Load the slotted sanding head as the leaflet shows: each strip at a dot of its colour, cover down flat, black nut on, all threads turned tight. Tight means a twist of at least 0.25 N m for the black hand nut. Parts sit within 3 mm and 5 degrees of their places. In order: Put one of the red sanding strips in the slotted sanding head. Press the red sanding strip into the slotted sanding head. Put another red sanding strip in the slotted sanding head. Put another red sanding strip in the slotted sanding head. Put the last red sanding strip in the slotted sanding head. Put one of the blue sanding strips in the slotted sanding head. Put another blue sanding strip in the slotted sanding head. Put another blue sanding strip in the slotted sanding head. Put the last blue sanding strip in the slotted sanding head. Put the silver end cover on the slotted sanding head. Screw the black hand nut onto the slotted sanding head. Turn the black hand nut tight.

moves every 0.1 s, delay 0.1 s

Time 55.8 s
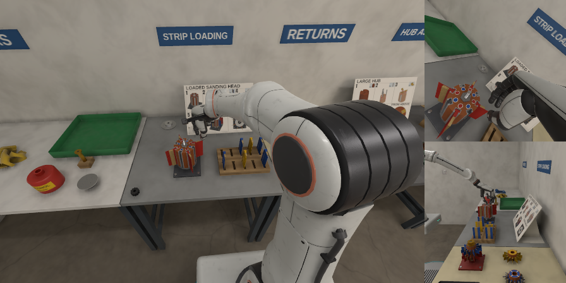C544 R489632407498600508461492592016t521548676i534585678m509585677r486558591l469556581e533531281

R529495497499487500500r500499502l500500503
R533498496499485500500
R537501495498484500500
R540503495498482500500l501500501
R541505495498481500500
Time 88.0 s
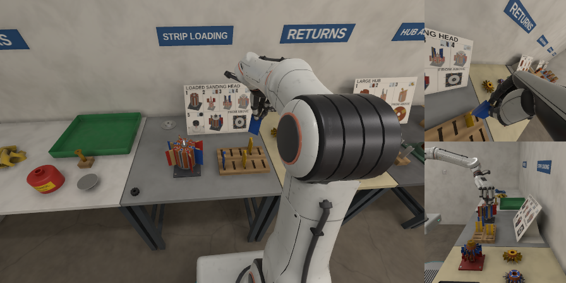C544 R552616419502600501571498570000t521556676i533579678m508576677r486560579l469559572e536533291

R475491498501482500500
R475493498501482501500
R475494498501482501500
R475496498500481501500
R474496498500481501500
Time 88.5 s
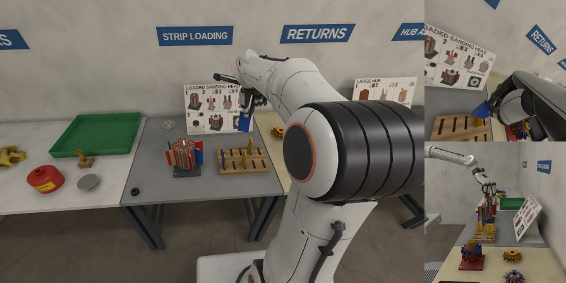C544 R538612419503600503542496591000t521556676i533579678m508576677r486560579l469559572e536531284

R474498498501482501500
R474499498501482501500
R474499498500482502500
R474498498500481502500
R475498498501482501500
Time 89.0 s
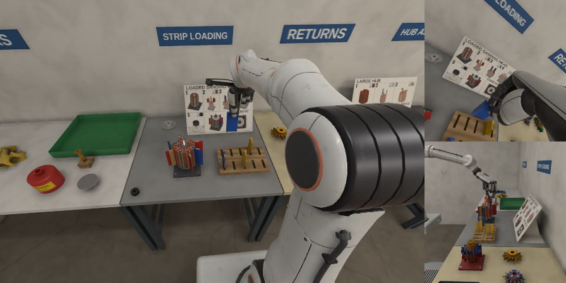C544 R524611418502600503508496600000t521556676i533579678m508576677r486560579l469559572e536531281

R474498498501482501500
R474498498500481502500
R475499499500481502500
R475499499500482502500
R474499498500482502500
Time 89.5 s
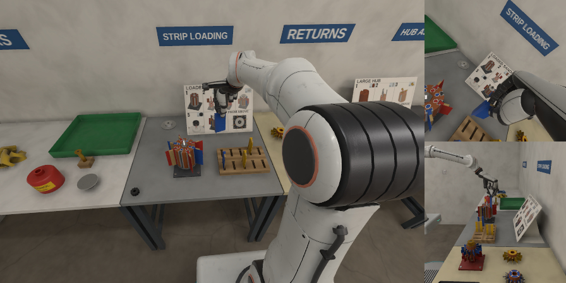C544 R510611418501600505473496596000t521556676i533579678m508576677r486560579l469559572e535531283

R474499498500481502500
R473499498500481502500
R473499498500482502500
R474499498500482502500
R475500499500481502500
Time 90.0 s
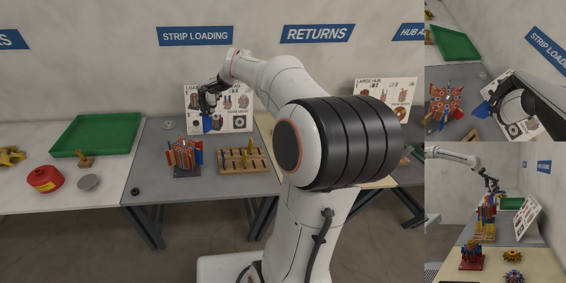C544 R495610417499600505442495581000t521556676i533579678m508576677r486560579l469559572e534533288

R474500499500481502500
R474500498500482502500
R474501498500482502500
R472503498499484501500
R472505498499488501500
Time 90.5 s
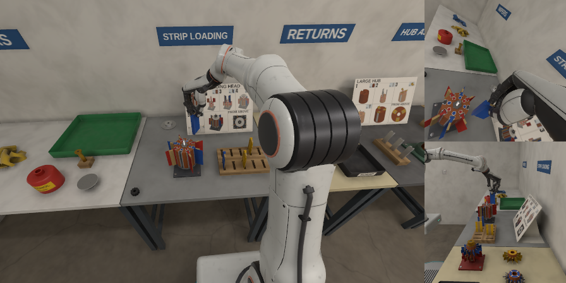C544 R481611417497600506417494556000t521556676i533579678m508576677r486560579l469559572e532536297

R480509498499493501500
R492511498
R499508499
hold
hold
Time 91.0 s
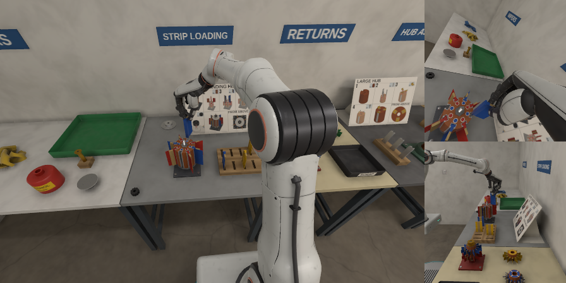C544 R473615417496600504413495548000t521556676i533579678m508576677r486560579l469559572e529539303

hold
R502501498
R503504498
R502505498
R501505499
R501506499
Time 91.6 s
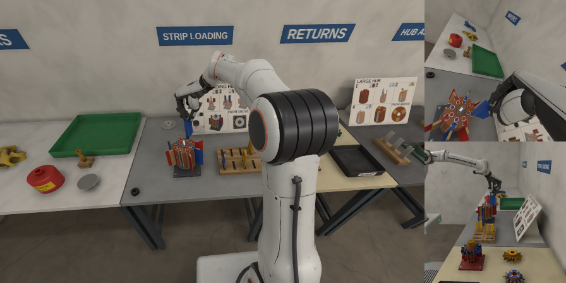C544 R474617416496600504413494549000t521556676i533579678m508576677r486560579l469559572e530539302

R501506499
R501504499
hold
hold
hold
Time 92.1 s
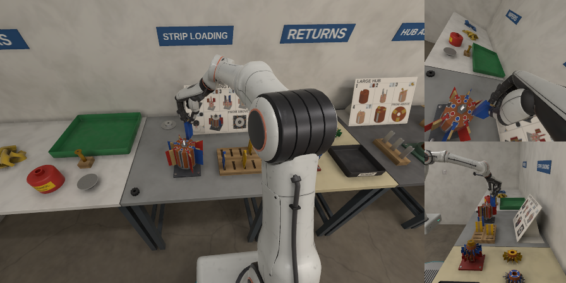C544 R474620416496600504413494549000t521556676i533579678m508576677r486560579l469559572e530539303

hold
hold
R502498499
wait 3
R501505499500498501500t503524491i497485494m500491496r500501500
R501513499500496501500
R501522500
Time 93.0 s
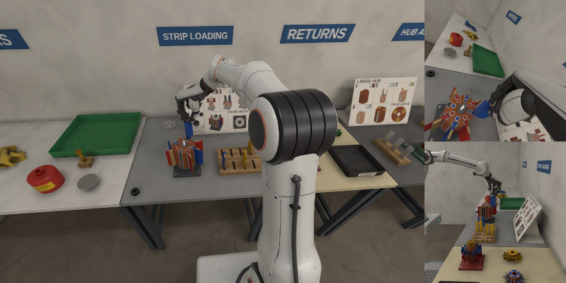C544 R474620416495600504412494548000t521556676i533579678m509576677r486560579l469559572e530539303

R501526499
R501530498
R501531499
R501530499
R501525499
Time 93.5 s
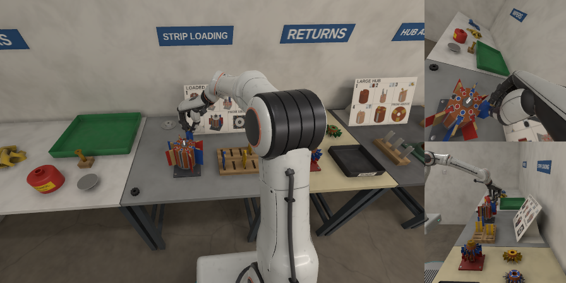C544 R474636417495600503411494546000t521556676i534578678m509576678r486561580l469559572e529541308

R501518498
R501511499
R501506499
R501504499
hold
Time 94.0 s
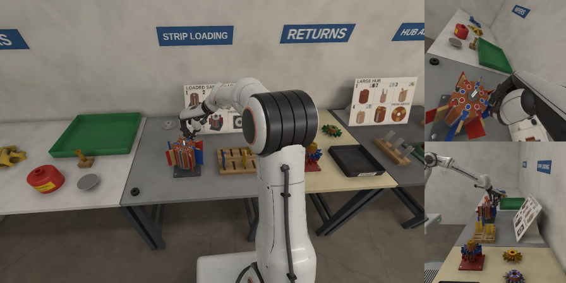C544 R474645416495600504411494546000t521556676i534578678m509576678r486561580l469559572e528543310

R501500499
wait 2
R501499498t501512496i498492497m499495498
Rt500499500i500499500m500499500
R501499499i500501500m500501500
Rt500499500i500501500m500502500
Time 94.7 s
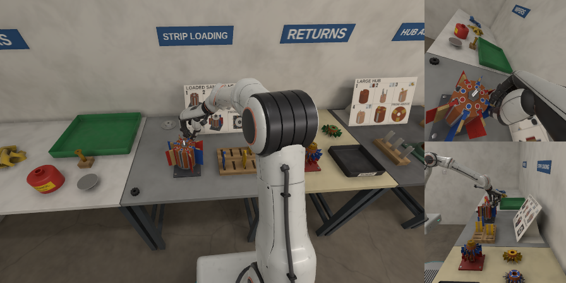C544 R474645416495600504411494546001t521556677i534579679m509576678r486561580l469559572e528543310

Rt500499500i500502500m500503500
Rt500498500i500503500m500503500
Rt500493500i500506500m500507500r500497504l501498504
R500495499t500494500i500504499r500496505l500498504
R500485499r500498508l501497508
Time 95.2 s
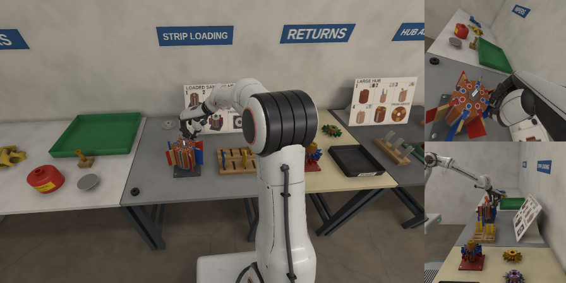C544 R474646416495600504411494546009t521552677i534584679m509581678r486560581l469559573e528543310

R503477498500499500500r500499505l500499505
R511476493500496500500
R521481488500492500500i500499500r500500503l501500502
R533489482499487499500r500501504l501500502
R542499477498484498500r500500503l501500502
